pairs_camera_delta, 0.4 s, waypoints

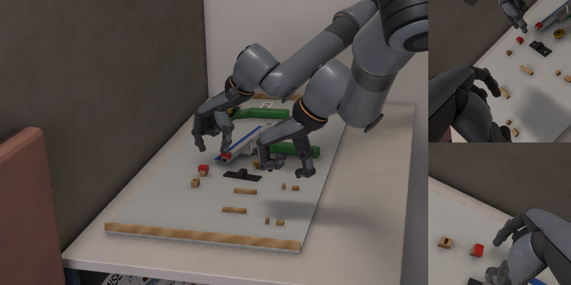R 0 7 1588, 4 94 35, -82 -16 54, 21, tips 16 21 123, 26 72 125, 6 44 75, -13 40 67. L 131 62 1349, 6 93 36, 88 12 -45, 30, tips 18 -15 108, 27 -78 109, 6 -44 75, -13 -40 67. Camera 650, -5 -93 -36

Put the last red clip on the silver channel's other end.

R: position x=-21 y=+31 z=+4 rotation rx=+0.0 ry=-0.5 rz=-0.1 grip=+1 thumb thumb_x=+0 thumb_y=+0 thumb_z=+0 index index_x=+0 index_y=+0 index_z=+0 middle middle_x=+0 middle_y=+0 middle_z=-1 ring ring_x=+0 ring_y=+0 ring_z=+0 | L: position x=+0 y=+0 z=+0 grip=-1 thumb thumb_x=+0 thumb_y=+0 thumb_z=+0 index index_x=+0 index_y=+0 index_z=+0 middle middle_x=+0 middle_y=+0 middle_z=+0 ring ring_x=+0 ring_y=+0 ring_z=+0
